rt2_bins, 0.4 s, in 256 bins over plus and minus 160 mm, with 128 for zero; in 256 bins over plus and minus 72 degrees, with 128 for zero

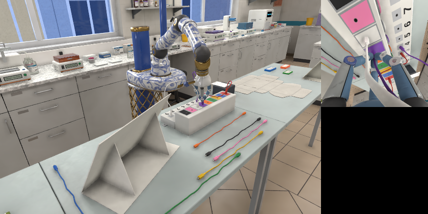R 572 -149 151, -11 21 -97, -57 79 23, 4, tips 0 -12 146, 8 4 147, -8 4 147. Base. Camera 1217 -991 593, -69 58 -42, 66 75 -4

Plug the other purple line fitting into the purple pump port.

0 128 128 129 128 128 128 255 128 128 128 126 128 126 130 129 127 128 128 128
